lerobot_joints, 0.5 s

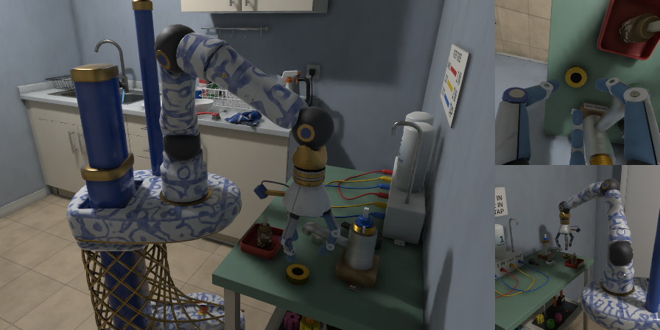R joints 84 33 48 96 -27 63 -76, 368 -355 80, 0 0 -100, 66 75 0, 63, tips 0 -40 146, 35 20 147, -34 20 147. Torso joints 481. Base. Camera 259 -934 501, -1 92 -39, 100 1 1
{"j1.pos": 83.9, "j2.pos": 33.0, "j3.pos": 47.8, "j4.pos": 96.4, "j5.pos": -26.7, "j6.pos": 62.9, "j7.pos": -76.5, "grip.pos": 45, "thumb_x.pos": 0.0, "thumb_y.pos": -39.6, "thumb_z.pos": 146.3, "index_x.pos": 34.5, "index_y.pos": 19.7, "index_z.pos": 146.5, "middle_x.pos": -34.3, "middle_y.pos": 20.1, "middle_z.pos": 146.5, "t1.pos": 481.0, "forward.pos": 0.0, "left.pos": 0.0, "turn_left.pos": 0.0}

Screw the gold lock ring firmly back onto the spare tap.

{"j1.pos": 84.2, "j2.pos": 34.5, "j3.pos": 46.8, "j4.pos": 99.2, "j5.pos": -28.6, "j6.pos": 59.2, "j7.pos": -76.3, "grip.pos": 45, "thumb_x.pos": 0.0, "thumb_y.pos": -39.7, "thumb_z.pos": 146.3, "index_x.pos": 34.3, "index_y.pos": 19.5, "index_z.pos": 146.5, "middle_x.pos": -34.3, "middle_y.pos": 20.0, "middle_z.pos": 146.4, "t1.pos": 480.6, "forward.pos": 0.0, "left.pos": -0.2, "turn_left.pos": 0.0}
